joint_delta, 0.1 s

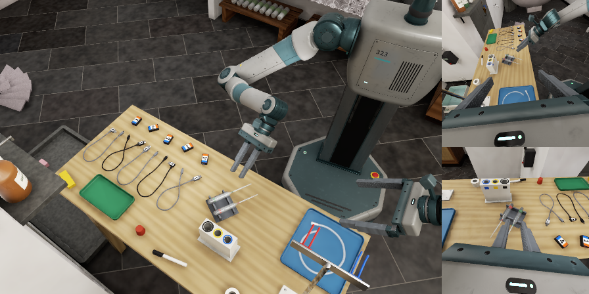R joints 14 51 -22 140 -164 95 66, 553 -381 115, 71 -22 -68, -36 -93 -8, 30. L joints 66 22 -40 91 98 -87 143, 632 -15 310, -9 -79 -61, -99 13 -1, 128. Torso joints 667. Camera 1141 -159 1133, -53 -26 -81, -41 91 -2

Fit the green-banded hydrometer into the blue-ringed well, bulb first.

R603547331504488539635500 L499500500500500500500500
